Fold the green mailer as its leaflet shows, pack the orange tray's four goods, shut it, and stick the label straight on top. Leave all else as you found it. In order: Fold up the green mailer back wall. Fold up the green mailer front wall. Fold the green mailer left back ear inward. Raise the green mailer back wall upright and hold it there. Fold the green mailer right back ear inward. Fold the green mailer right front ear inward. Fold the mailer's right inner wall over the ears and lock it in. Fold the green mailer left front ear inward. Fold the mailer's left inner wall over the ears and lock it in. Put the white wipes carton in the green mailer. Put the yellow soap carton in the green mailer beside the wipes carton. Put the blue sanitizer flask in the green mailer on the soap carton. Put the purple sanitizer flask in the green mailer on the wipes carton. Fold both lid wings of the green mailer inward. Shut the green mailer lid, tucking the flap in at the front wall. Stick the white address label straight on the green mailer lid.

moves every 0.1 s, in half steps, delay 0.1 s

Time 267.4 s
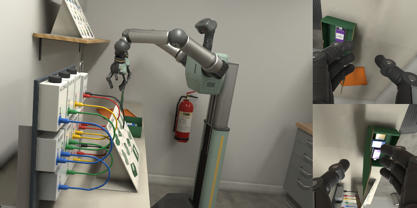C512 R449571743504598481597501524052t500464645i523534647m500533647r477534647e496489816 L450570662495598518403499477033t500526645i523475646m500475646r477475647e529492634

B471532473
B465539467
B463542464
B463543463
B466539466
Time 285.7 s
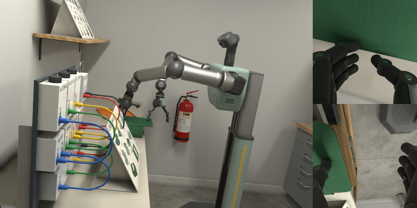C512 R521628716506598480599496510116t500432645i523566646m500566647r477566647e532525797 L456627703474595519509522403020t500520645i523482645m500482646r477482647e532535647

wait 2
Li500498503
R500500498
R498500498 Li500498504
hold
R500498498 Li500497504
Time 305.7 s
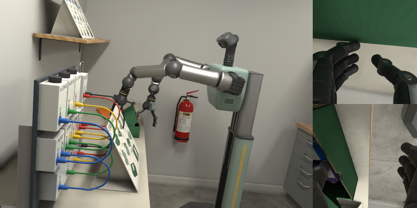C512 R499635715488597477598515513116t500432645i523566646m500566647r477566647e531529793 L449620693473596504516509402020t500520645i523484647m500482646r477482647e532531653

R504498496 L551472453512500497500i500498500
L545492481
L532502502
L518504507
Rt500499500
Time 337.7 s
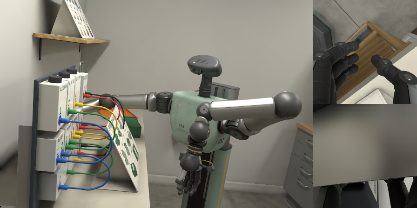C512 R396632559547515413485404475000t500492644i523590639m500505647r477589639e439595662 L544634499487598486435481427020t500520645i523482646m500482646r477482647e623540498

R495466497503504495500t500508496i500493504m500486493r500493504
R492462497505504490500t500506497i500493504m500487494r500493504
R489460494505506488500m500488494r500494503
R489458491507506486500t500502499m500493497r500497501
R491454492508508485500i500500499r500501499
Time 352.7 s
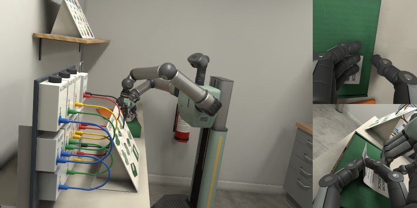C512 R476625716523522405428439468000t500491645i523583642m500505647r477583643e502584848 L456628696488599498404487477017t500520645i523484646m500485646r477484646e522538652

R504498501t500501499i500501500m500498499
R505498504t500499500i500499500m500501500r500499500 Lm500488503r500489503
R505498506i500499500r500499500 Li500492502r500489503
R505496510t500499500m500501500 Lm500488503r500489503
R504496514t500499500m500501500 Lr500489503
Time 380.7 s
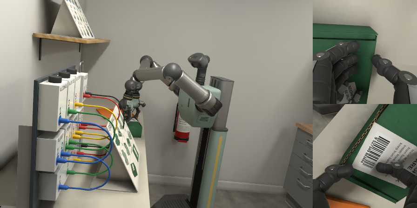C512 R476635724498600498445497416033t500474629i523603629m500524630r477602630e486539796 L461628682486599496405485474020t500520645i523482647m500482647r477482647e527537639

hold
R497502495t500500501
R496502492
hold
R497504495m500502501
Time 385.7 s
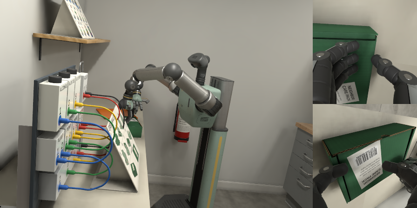C512 R479627724502583444525446420054t500463632i523603629m500534633r477602630e496557837 L461628682486599496405485474020t500520645i523482647m500482647r477482647e527537639

R507450485487498496500t500502499 Lm500496502r500492503
R503462490482498496500t500503498
R501478496486498498500t500503498
hold
hold
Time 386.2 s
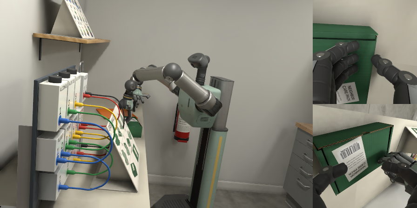C512 R480617722505576436525436427053t500464632i523603629m500534633r477602630e499559841 L461628682486599496405485474020t500520645i523482647m500482647r477482647e527537639

hold
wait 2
Rt500495505m500505505 Lm500495502
Rt500483513m500517512
Rt500473514m500525513
Rt500468508m500528508
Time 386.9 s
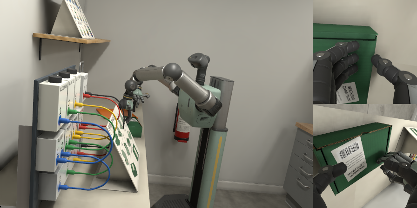C512 R480617722505576436525436427075t500454640i523603629m500546642r477602630e499559841 L461628682486599496405485474020t500520645i523482647m500482647r477482647e527537639

Rm500521503
Rt500486499m500513500 Li500495502
Rt500494499 Lr500491503
hold
Rt500504500m500499500
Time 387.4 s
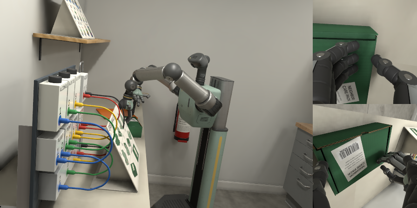C512 R480617722505576436525436427126t500426645i523603629m500574647r477602630e499559841 L461628682486599496405485474020t500520645i523482647m500482647r477482647e527537639

Rt500510500m500495500
R498502499t500512500m500492500
Rt500510499m500490499
R498502499498500499500t500508499m500490499
Rt500506500m500490500
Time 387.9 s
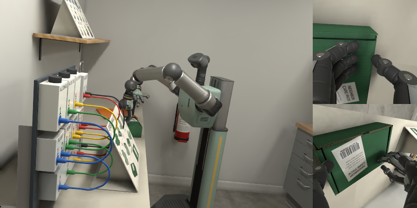C512 R479617722506576435525436427108t500438645i523603629m500563647r477602630e499559841 L461628682486599496405485474020t500520645i523482647m500482647r477482647e527537639

R500504500t500505500m500490500
Rt500505500m500489500
R500504500t500506500m500489500
R500506500t500507500m500495500 Li500495501
Rt500508500m500495500
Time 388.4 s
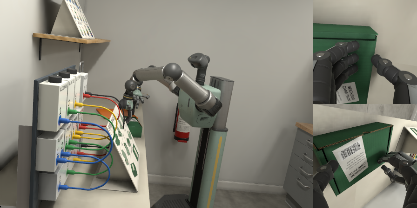C512 R479618722506576435525436428084t500446645i523603629m500547647r477602630e499560842 L461628682486599496405485474020t500520645i523482647m500482647r477482647e527537639

R501504498t500508500m500496500
R501504498t500498500i500499501m500496500r500501499
R500506500t500502500i500496503m500490499r500499501
R500506500t500499500i500500499m500499500r500501499
R500504500t500504500i500501499
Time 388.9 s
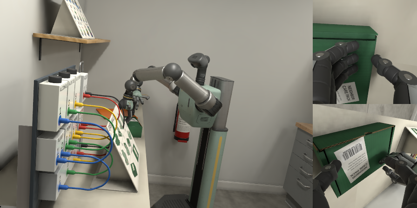C512 R479620722506576435525436428071t500451645i523600631m500539646r477601631e499561842 L461628682486599497404485474020t500520645i523482646m500482647r477482647e528537639

R500504500t500501500m500502501
R501504498t500504500m500502500r500502498 Li500496502
R501504498
R501504498
R500506500
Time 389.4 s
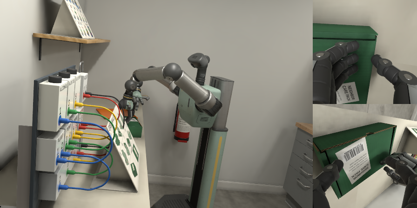C512 R479621722506576435525436428071t500454645i523603629m500543647r477601631e499561842 L461628682486599496405485474020t500520645i523482646m500482647r477482647e528537639

R500506500
R501504498
hold
hold
hold
R501506496504502501500
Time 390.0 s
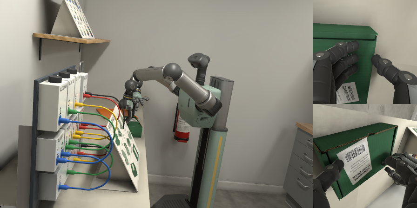C512 R479622722506576435525436428071t500454645i523602629m500543647r477601631e499562842 L461628682486599496405485474020t500520645i523482647m500482647r477482647e527537639

R502516494510502501500
R502522492510502501500
R500522494
R501520498t500499500
hold
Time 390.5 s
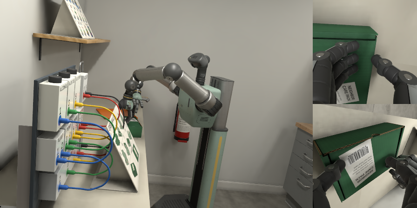C512 R479625722504579439524440424067t500458645i523602629m500543647r477601631e496560839 L461628682485599496405485474020t500520645i523482647m500482647r477482647e527537639

R502512494t500494501
Rt500493501
Rt500492501
Rt500491501
Rt500490501
Rt500489501
Rt500489501
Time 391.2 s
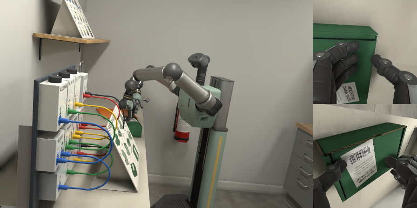C512 R479625722503580440525441423066t500459644i523602629m500543647r477601631e496560838 L461628682485599496405485474020t500520645i523482647m500482647r477482647e527537639

R502512494t500488501
R502512492t500488501
Rt500487501
R502514492t500487501
hold
Rt500487501
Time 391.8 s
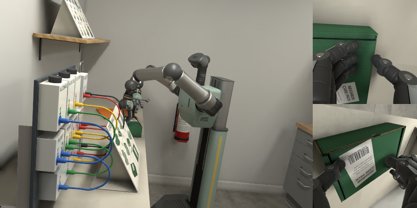C512 R479624722503580440525441423068t500457645i523602629m500543647r477601631e496559838 L461628682485599496405485474020t500520645i523482647m500482647r477482647e527537639

hold
R502516494
R502516492t500487501
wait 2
Rt500488500
hold
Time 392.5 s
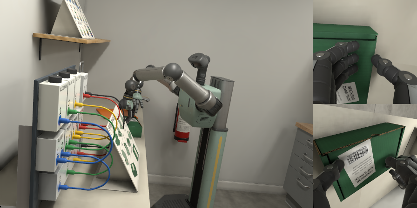C512 R479624721503580441525442423070t500455645i523602629m500543647r477601631e496559837 L461628682485599496405485474020t500520645i523482647m500482647r477482647e527537639

hold
R502518492t500489500
R503518490 Lm500494502
hold
Rt500491500
hold
Rt500492500
Rt500493500
R503518490
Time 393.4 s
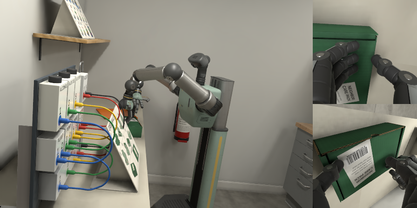C512 R479624721503581441525442422071t500454645i523602629m500543647r477601631e495559837 L461628682485599496405485474020t500520645i523482647m500482647r477482647e527537639

Rt500493500 Lr500490503
R503518490t500494500
R503518490
Rt500495501
hold
Rt500496502
R504516489 Lr500490502
R504518487t500497502
R504518487
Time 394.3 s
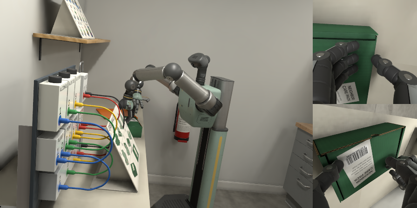C512 R479624721503581441525442422071t500454644i523602629m500543647r477601631e495558836 L461628682485599496405485474020t500520645i523482647m500482647r477482646e527537639

hold
Li500495502
Rt500497501 L501522498500500500500r500491503
hold
R504518487
R505518485t500498501
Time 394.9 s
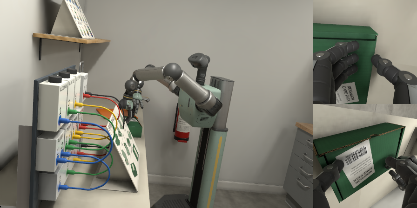C512 R480624720503581441525443422071t500454645i523602629m500543647r477601631e494558835 L461628682486599496405485474020t500520645i523482647m500482646r477481646e527537640

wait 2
Rt500500502
Rt500501502
hold
R503520484 Lr500492504
R504520480t500502501
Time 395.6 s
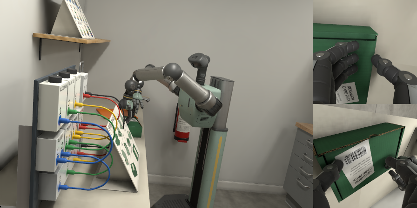C512 R480624720503581442525443421072t500453645i523602629m500543647r477601631e494557835 L461628682486599496405485474020t500520645i523482647m500482646r477481646e527537640

hold
Rt500504501
hold
Rt500505501 Lr500492503
R505520485t500506501
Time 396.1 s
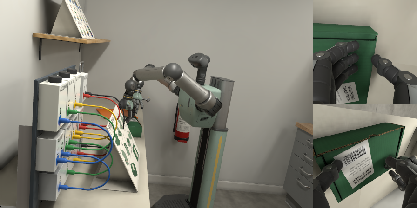C512 R480624719502582442524444421073t500452645i523602629m500543647r477601630e494557834 L461628682486599496405485474020t500520645i523482647m500482647r477482647e527537639

R505520483
R506520481t500506501
Rt500507501
R506520481t500508501
Rt500509501 Lr500493503
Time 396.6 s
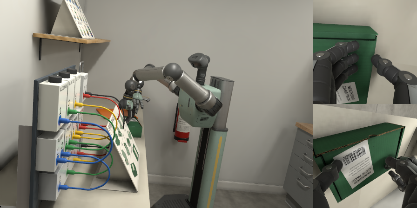C512 R480624719502582443525444421073t500452645i523602629m500543647r477601630e493557833 L461628682486599496405485474020t500520645i523482647m500482647r477482647e527537639

hold
Rt500510501
R506518481
R507518479t500511501
hold
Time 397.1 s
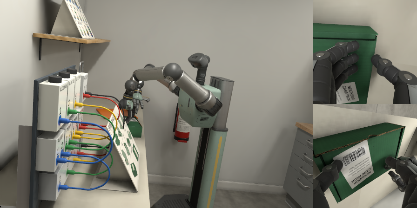C512 R480624719502582443525444421073t500452645i523602629m500543647r477601630e493557833 L461628682486599496405485474020t500520645i523482647m500482647r477482647e527537639

R507518479t500512501
hold
Rt500513501
hold
R502514488t500508501
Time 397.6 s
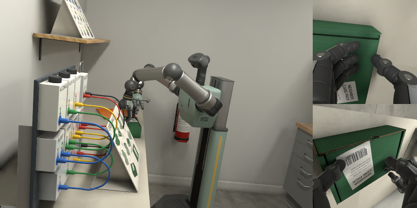C512 R480625718503582442524443421067t500458645i523602629m500543647r477601630e493557833 L461628681485599496405485474019t500520645i523483646m500483646r477483646e528537639

R503514484t500507501
R504514480t500506501 Lr500490503
Rt500505501 Li500494502
Rt500505501 Li500493502r500489503
R504514482t500505501 L502522501m500493503
Rt500504501
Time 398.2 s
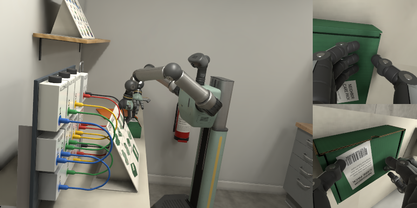C512 R480625718503581442524443421068t500458645i523602629m500543647r477601630e493557833 L461628682485599496405485474020t500520645i523482647m500482647r477482646e527537639

hold
R504514480t500504501
R503514478t500503500 Lr500490503
hold
hold
Rt500505501
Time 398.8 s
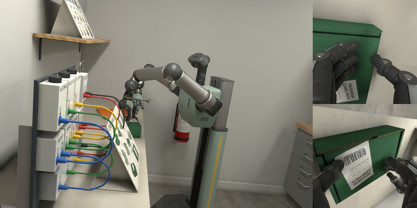C512 R481624717503582442524443421071t500455645i523602629m500543647r477601630e492557832 L461628682485599496405485474020t500520645i523482647m500482647r477482646e527537639

hold
Lm500492502
hold
R504514482
R504512482
Rt500506502
hold
Rt500508501
Lr500491503
hold
R503512484t500509501 Lr500492504
R503510484
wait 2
R503510484t500510501
R503508484
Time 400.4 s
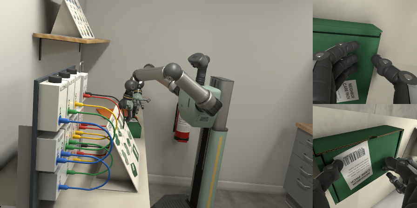C512 R481624717503581442524443422072t500453645i523602629m500543647r477601630e492557832 L461628682485599497405485474021t500520645i523482647m500482647r477482647e528537639

Rt500511500
Lr500492503
Rt500512500
Rt500512500
Rt500512500
R503506484t500513500
hold
Li500495502m500494502
Rt500514500
hold
Rt500514499
hold
R501504484t500514499
R500500487 Li500495502m500494502
